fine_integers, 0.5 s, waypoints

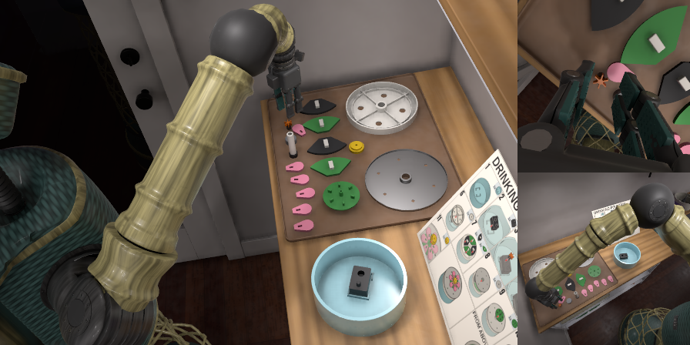R 783 142 89, -1 0 -100, -8 -100 0, 34. Base. Camera 90 -832 1142, 33 59 -74, 76 -63 -16
78262,14247,8900,-31357,1213,105,3360,0,0,0

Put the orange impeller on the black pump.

78438,14334,4013,-31313,1277,23,3360,-10,0,-2
